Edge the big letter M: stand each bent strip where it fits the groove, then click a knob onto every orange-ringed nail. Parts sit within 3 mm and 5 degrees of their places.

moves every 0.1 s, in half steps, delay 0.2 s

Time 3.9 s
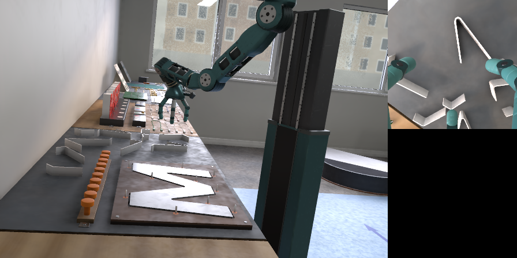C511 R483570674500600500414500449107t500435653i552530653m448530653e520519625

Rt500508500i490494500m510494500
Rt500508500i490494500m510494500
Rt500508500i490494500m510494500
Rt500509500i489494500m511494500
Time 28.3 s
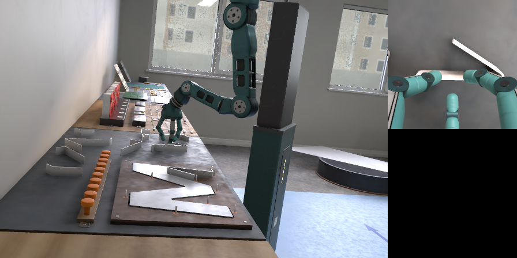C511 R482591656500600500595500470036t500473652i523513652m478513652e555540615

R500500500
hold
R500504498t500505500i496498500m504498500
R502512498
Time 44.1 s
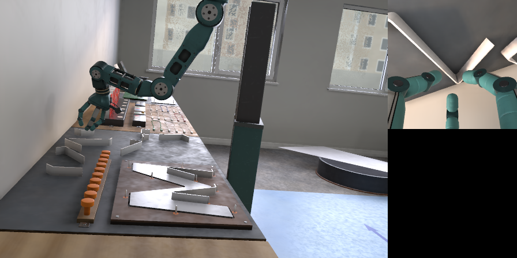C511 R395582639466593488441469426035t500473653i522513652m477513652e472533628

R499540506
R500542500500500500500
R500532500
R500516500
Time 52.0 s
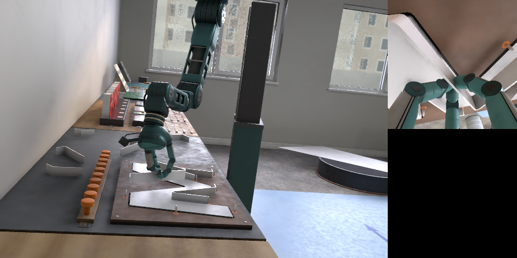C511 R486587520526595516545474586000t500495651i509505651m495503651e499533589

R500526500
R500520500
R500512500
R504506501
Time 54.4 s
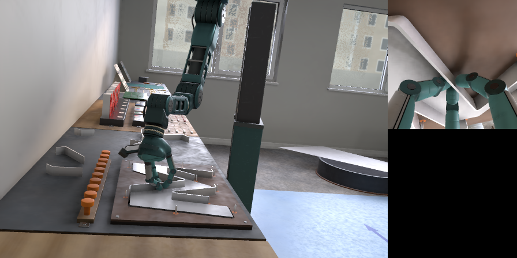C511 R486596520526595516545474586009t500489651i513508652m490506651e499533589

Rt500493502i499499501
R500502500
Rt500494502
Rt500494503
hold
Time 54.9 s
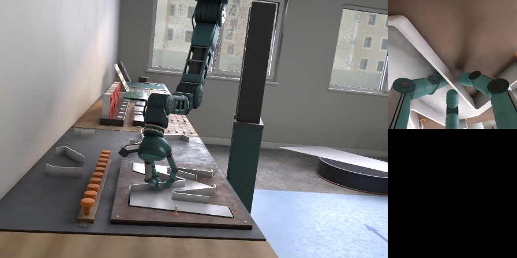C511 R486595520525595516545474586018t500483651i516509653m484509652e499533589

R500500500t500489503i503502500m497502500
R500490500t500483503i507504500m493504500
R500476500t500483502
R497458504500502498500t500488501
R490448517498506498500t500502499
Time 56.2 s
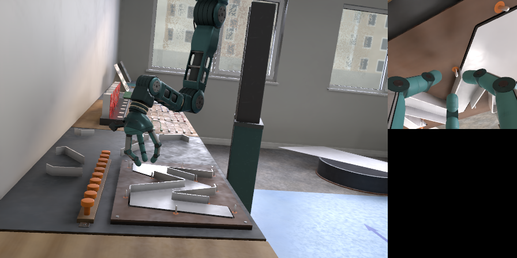C511 R468584548528596500573478565036t500473653i522513653m477513652e501540610

R427502614497542504500
R427502614497542504500
R427500612497542504500
R425500612499542506500
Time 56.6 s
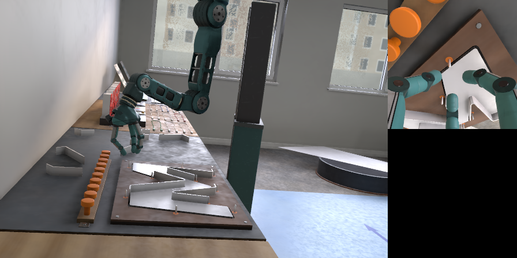C511 R452584573524596488590482539036t500473653i522513653m477513652e506542622

R425502614499542506500
R425502614499542506500
R425500614499544506500
R425500614501544506500
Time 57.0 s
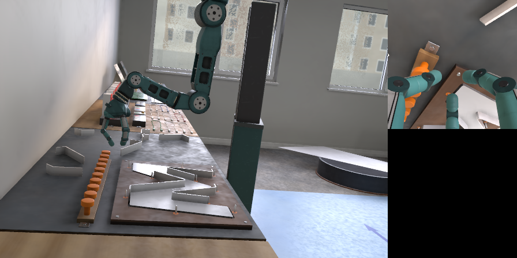C511 R437584597516596478599486509036t500473653i522513653m477513652e508542625

R423500614501544506500
R423502614501542506500
R424502616501544506500
R426500616501544508500
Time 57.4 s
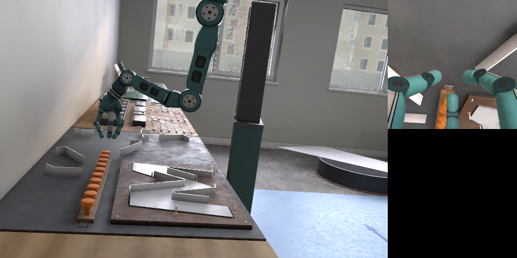C511 R421584621504596473597489477036t500473653i522513653m477513652e501541626

R425500614501544508500
R425500612503544506500
R423500612503544506500
R423500614503542508500
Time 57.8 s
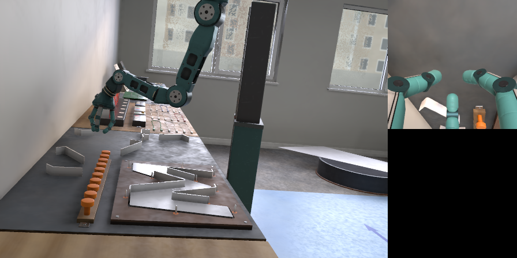C511 R405585646492596473585493447036t500473653i522513653m477513652e489539632

R425500612505542507500
R429498608505542505500
R437498592505536505500
R448500573505530505500
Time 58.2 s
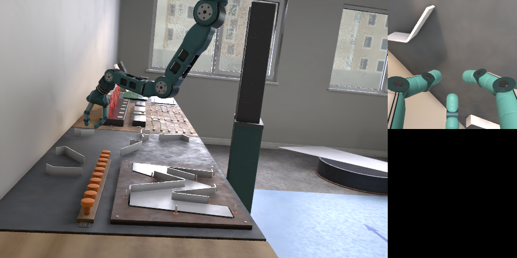C511 R389585670480596479564497423036t500473653i522513653m477513652e475532641

R465512545502520504500
R481522525502510502500
R493530509
R498528502
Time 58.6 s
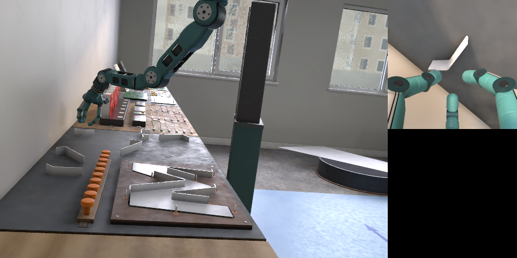C511 R380587684474595485549499413036t500473653i522513653m477513652e463524648

R500518500
hold
hold
hold
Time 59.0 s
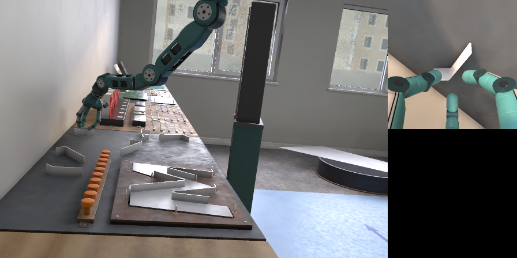C511 R379591685474596486548500412036t500473653i522513653m477513652e461522650

R500508498t500506500i495497500m504498500
R500516498
R500522500t500506500i495497500m504498500
R498524500t500506500i495497500m504497500
R500520502t500506500i495497500m504498500
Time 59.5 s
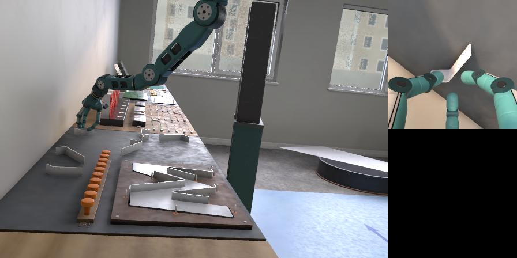C511 R379593684474596486548500412029t500478653i519511653m480512652e461521650

R500512500t500506500i495497500m504497500
R500506500t500506500i495497500m504497500
Rt500506500i495497500m504497500
Rt500506500i495497500m505497500
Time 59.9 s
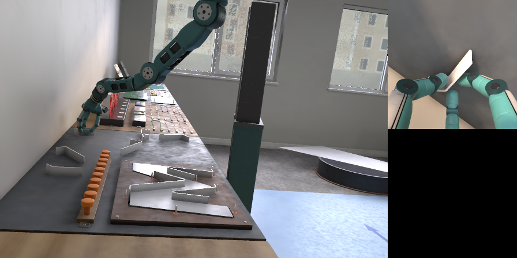C511 R379597685474596486548500412016t500485653i514508653m484509653e459520650

Rt500506500i494497500m505497500
Rt500503499i497498499m502499499
Rt500515490i481489486m518490487
Rt500528479i467481469m532481471
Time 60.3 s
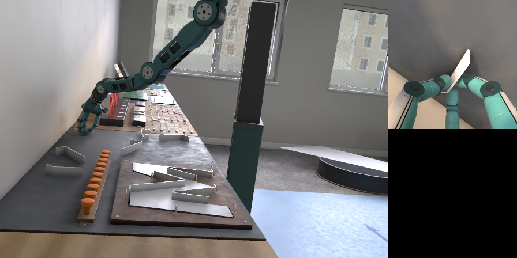C511 R379597684474595486548500412007t500490654i510506654m488507653e459519651

Rt500536471i461477457m539478460
Rt500537471i464479461m533480467
Rt500536472i465479463
Ri465479463m532481468
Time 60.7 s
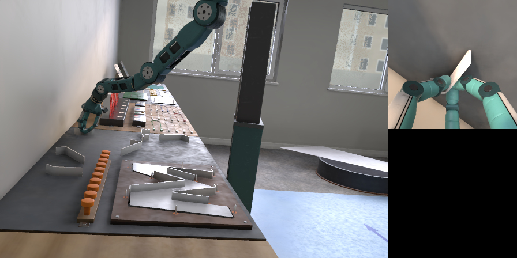C511 R379597684474596486548500412000t500490652i505503651m494504649e459519650

Ri465479463m532481468
hold
Ri466479463m532480469
Ri466478463m532480469
R500492500i466478463m532480469
R502482500t500536471i466478463m531480468
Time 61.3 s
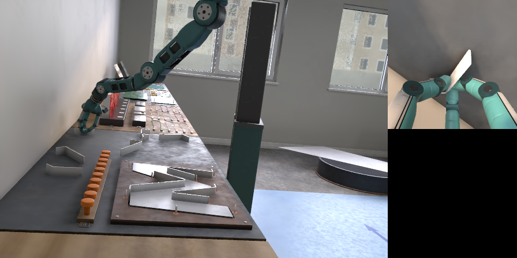C511 R379597684474596486548500412000t500490652i505503651m494504649e459519650

R500466500i466478463m531480468
R500454500i466478463m531480469
R500446500i466477463m531479469
R502450498i467477463m531479469
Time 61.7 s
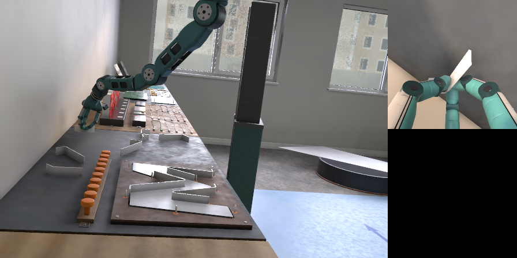C511 R379592685474596486548500412000t500490652i505503651m494504649e460521650

R500462500i467477463m531479469
R500476500i467477463m530479469
R500488500i467477463m530479469
Ri467476463m530479469
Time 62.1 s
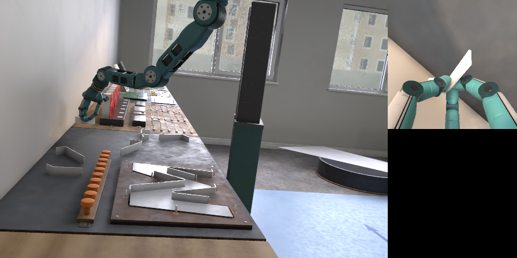C511 R379583684474596486548500412000t500490652i505503650m494504649e462523649

Ri467476464m530479470
Rt500537470i467476464m530479470
R500500498i467476464m530479470
R501500488500498500500i468476464m529479470
R505500471500492500500i468476464m529479471
R513502444500484500500i468476464m529478471
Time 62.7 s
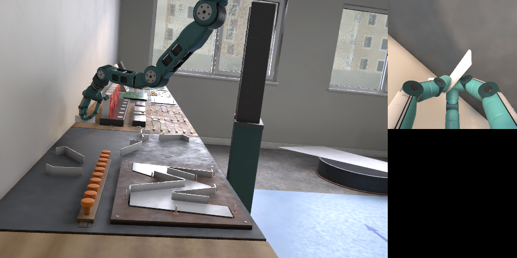C511 R379582684474596486548500412000t500490652i505503651m494504650e463523649

R520502417500478500500i468476464m529478471
R527500394500472500500i468476464m529478471
R534500381500468500500t500537469i468476464m528478471
R541500378498466498500i468476464m528478471
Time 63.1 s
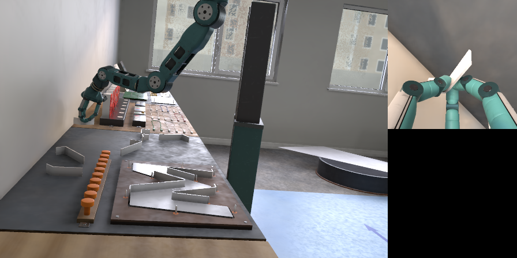C511 R382582670476596483559500419000t500490652i505503651m494504650e467528643

R548500379498466498500i468475464m528478472
R554502381498466500500i469475464m528478472
R558502382498466500500i469475464m528478472
R563500386498466498500i469475465m527478473
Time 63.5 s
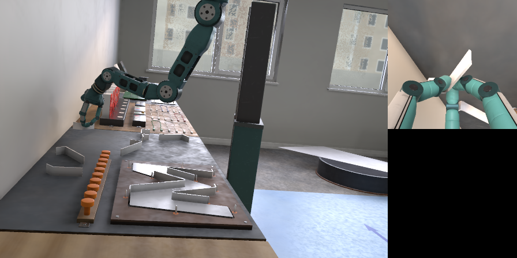C511 R392582644481596478577500436000t500490652i505503651m494504650e479535633

R567500389498466498500i469475465m527478473
R573502392498466498500i469475465m527478473
R578502394500466498500i469475465m527478473
R580500397498466500500i469475465m527478473
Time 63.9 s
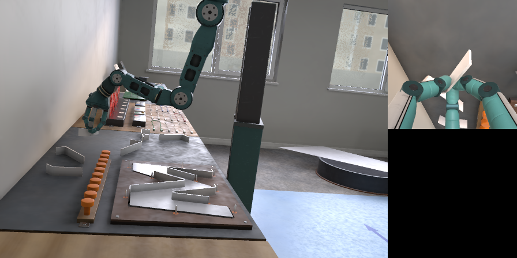C511 R406582619488596473591500458000t500490652i505503651m494504650e492540626

R585500401498464500500t501538468i469475465m526478473
R587500405498464498500i470475465m526478474
R591502408498466498500i470475465m526478474
R594502414498466498500i470474465m526478474
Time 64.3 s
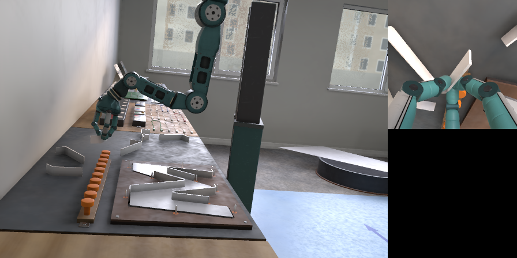C511 R424582597495596472599500483000t500490652i505503651m494504650e506542625

R598500415498466498500i470474466m526478475
R601500419498464498500i470474466m525478475
R603502423500464498500i470474466m525478475
R606502429500464498500i470474466m525478475
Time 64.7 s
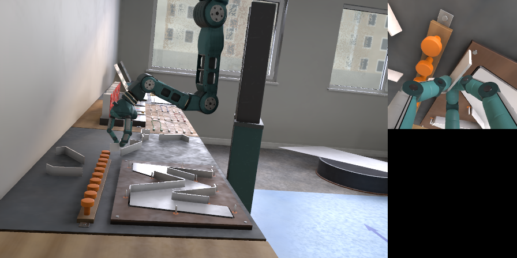C511 R445582578503596471600499508000t500490652i505503651m494504650e516542628

R609500432498464498500i470474466m525478476
R611500436498462498500i471474466m524478476
R613500440498462498500t501538467i471474466m524478476
R616502443498460498500t501538467i471474466m524478476
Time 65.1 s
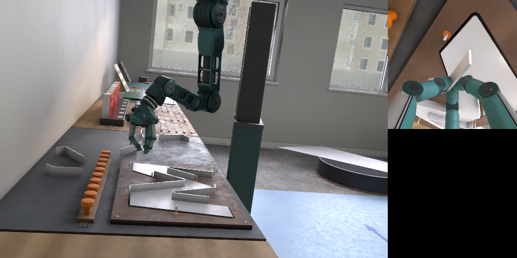C511 R469582563511596474594499535000t500490652i505503651m494504650e519541635

R616502447500460498500t501538467i471474466m524478476
R619500453500460498500t501538467i471474466m524478476
R620500457500458496500t501538467i471474467m523478477
R616502464500458496500t501538467i471473467m523478477
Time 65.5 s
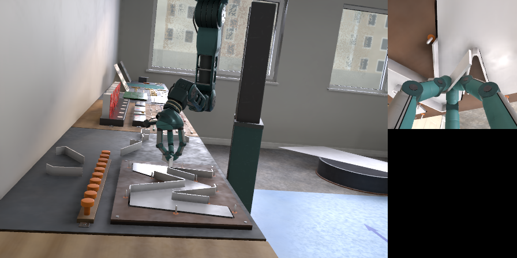C511 R494582552518596478579499561000t500491652i505503651m494504650e515541638

R607502469500462498500t501538467i471473467m523478477
R584508478500470498500t501538467i472473467m523478477
R557516485500478498500t501538467i472473467m523478478
R531520492498488498500t501538467i472473467m522478478
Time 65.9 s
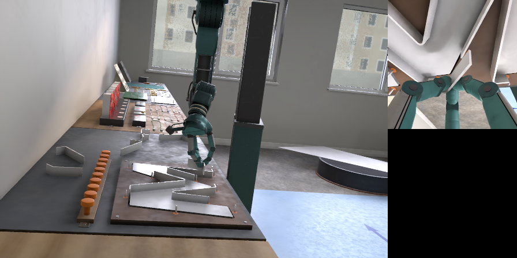C511 R518583545524596485559498581000t500491652i505503651m494504650e511542634

R512516497498496498500t501538467i472473467m522477478
R500510500i472473467m522477478
Ri472473467m522477478
Ri472473468m521477479
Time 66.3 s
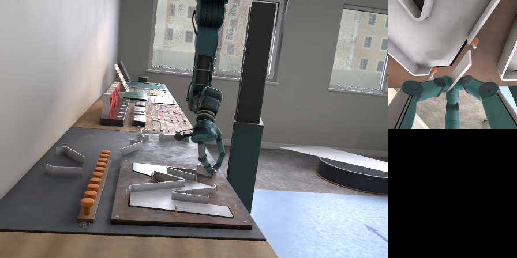C511 R524586544526596486552498585000t500491652i505503651m494504650e510542632

Ri472473468m521477479
Rt501539466i473473467m521477479
R502502500t501539466i473472468m521477479
R502504498502498498500t501539466i473472468m521477479
R502512498t501539466i473472468m520477480
R500520500t501539466i473472468m520477480
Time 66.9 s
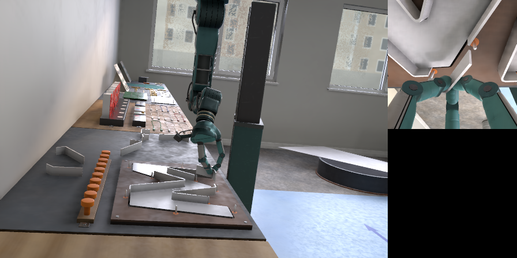C511 R524587544526595486552498585000t500491652i505503651m494504650e510542632

R498526500t501539466i473472468m520477480
R496526499t501539466i473472468m520477480
R498520498i473472468m519477480
R498512498t501539465i473472468m519477480
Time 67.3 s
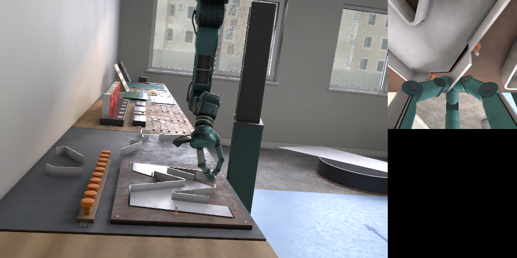C511 R524591544527595487551497586000t500491652i505503651m494504650e510542632

R498506498t501539465i473472468m519477480
R496502497t501539465i473472468m519477480
R498502498t501539465i473472468m519476480
R498502498t501539466i473472469m519476481
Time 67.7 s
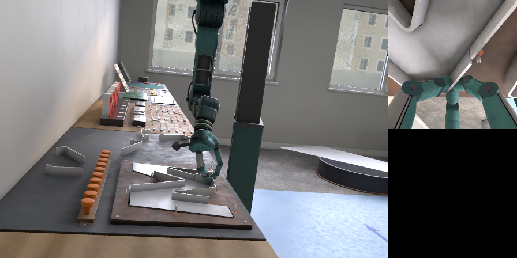C511 R523594543527595487551497586000t500491652i505503651m494504650e510542632

R498504498t501539466i473472469m519476481
R500506498t501539465i473472468m519476480
R500506500t501539465i473472468m519476480
R500504500t501539465i473472468m519476480
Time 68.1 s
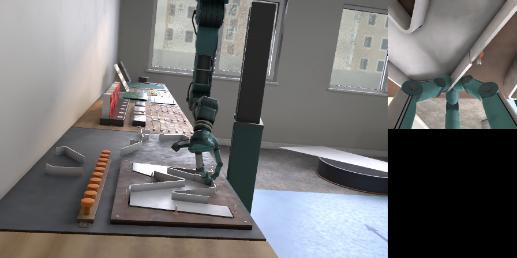C511 R523595543527595487551497586000t500491652i505503651m494504650e510542631

R500504500t501539465i473472468m519476480
Rt501539465i473472469m518476481
Rt501539465i473472469m518476481
Rt501539465i473472469m518476481
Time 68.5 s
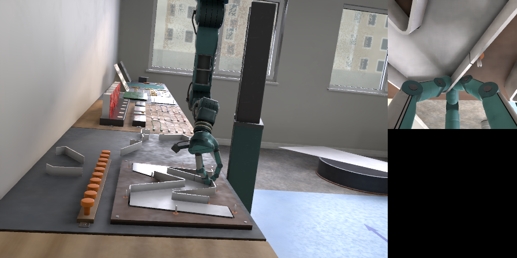C511 R523596543527595487551497586000t500491652i505503651m494504650e510542632

Rt501532476i476479476m517484486
Rt500512493i492492494m505493496
Rt500499500i501500500m499500500
Rt500499500
Rt500499500i501501500m499501500
